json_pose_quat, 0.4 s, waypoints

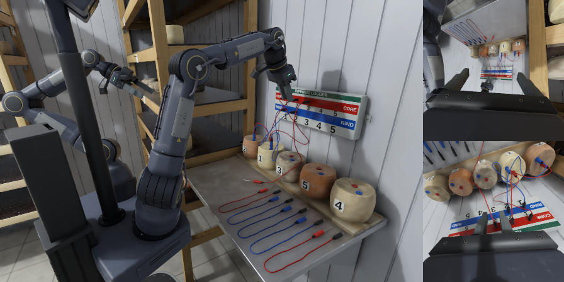R 579 -324 1255, 43 -14 -89, 48 87 10, 26. L 230 104 1292, 52 -63 -58, 77 64 0, 110. Base. Camera -213 -681 1404, 67 65 -36, 68 -73 -5
{"right": {"position": [0.579, -0.324, 1.255], "rotation": [0.233, 0.255, 0.938, -0.009], "gripper": 0.026}, "left": {"position": [0.230, 0.104, 1.292], "rotation": [0.416, 0.376, 0.804, -0.197], "gripper": 0.110}, "base": [0.000, 0.000, 0.000]}

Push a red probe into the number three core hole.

{"right": {"position": [0.507, -0.279, 1.209], "rotation": [0.119, 0.382, 0.915, 0.049]}, "left": {"rotation": [0.415, 0.373, 0.807, -0.194]}}
